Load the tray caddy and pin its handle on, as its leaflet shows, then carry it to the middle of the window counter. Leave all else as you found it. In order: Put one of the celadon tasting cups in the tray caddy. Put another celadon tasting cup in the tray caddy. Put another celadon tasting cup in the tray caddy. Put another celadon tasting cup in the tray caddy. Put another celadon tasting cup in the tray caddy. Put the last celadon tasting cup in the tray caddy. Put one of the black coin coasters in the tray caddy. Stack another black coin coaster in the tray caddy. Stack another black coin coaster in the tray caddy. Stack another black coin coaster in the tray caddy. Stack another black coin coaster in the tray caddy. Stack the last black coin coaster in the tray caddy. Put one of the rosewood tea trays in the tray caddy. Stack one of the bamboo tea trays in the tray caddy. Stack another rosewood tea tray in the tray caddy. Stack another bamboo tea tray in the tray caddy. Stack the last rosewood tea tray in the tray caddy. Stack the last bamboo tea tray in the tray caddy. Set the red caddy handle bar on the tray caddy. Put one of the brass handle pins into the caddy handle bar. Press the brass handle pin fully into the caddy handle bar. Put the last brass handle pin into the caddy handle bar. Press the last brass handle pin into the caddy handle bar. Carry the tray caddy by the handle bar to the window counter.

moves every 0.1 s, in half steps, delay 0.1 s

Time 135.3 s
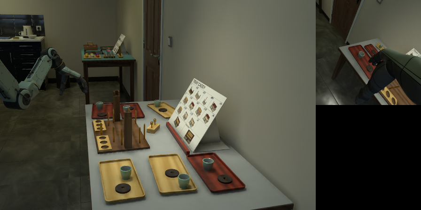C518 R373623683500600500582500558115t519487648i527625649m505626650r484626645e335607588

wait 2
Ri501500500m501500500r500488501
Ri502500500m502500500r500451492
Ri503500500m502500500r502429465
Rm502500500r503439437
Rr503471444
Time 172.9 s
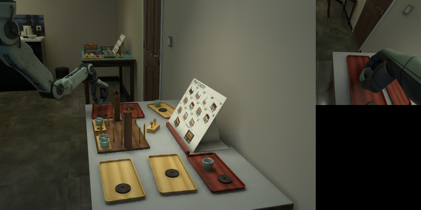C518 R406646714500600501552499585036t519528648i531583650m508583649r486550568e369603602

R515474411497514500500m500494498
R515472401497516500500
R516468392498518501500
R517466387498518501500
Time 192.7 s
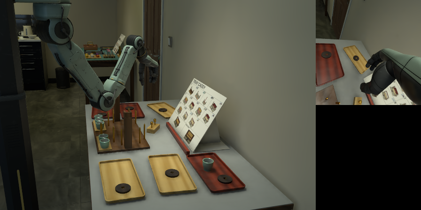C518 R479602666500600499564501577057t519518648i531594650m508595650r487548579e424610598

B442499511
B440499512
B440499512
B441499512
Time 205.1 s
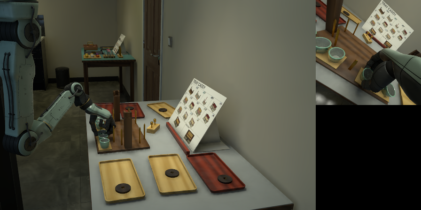C518 R432652597501600500596499527036t519528649i531583650m508583650r487552567e371626511

hold
Rt500512498i500494499m500494499
Rt500504500i500498500m500498500
Rt500499500i500501500m500501500
hold
Rt500499500i500501500
Ri500501500m500501500
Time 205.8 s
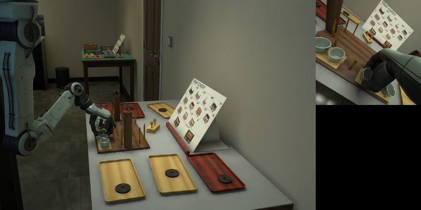C518 R432652597501600500596499527040t519525649i531585650m508585650r487552567e371626511

Rt500497500i500503500m500503500
Rt500494500i500506500m500508500r500498504
Rt500494500i500507500m500508500r500497507
Rr500497509
Rr500498508
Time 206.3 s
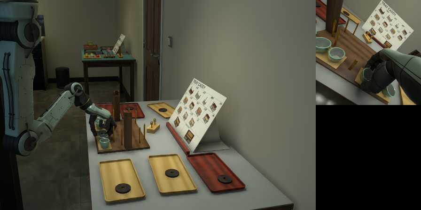C518 R432652597501600500596499527053t519520649i531592650m508592650r487550572e371626511

hold
R502494499r500500503
R512468499r500500502
R522442499
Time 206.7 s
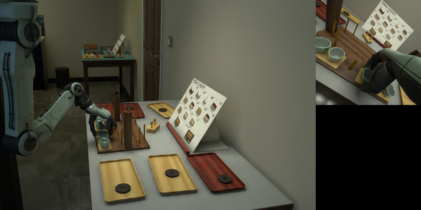C518 R433650597501600500596499527055t519519649i531593650m508593650r487548579e371626513

R522440499
R516454501
R510474500
hold
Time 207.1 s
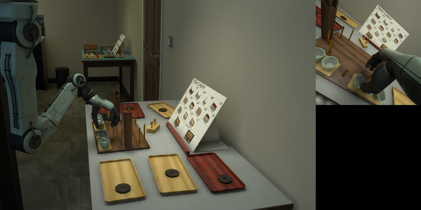C518 R437639597501600501596499527055t519519649i531593650m508593650r487548580e374627519

hold
hold
Rt500499500i499502500m500499499
Rt500493501i497510502m499488494
Rt500481501i494521501m498469476
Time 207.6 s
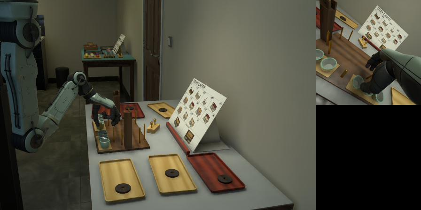C518 R437639597501600500596499527057t519517649i530596651m508590649r487548580e374627519

Rt501474499i492526499m499462453
Rt501477498i493521497m501475454
Rt500485498i494512497m502489468
Rm501499486
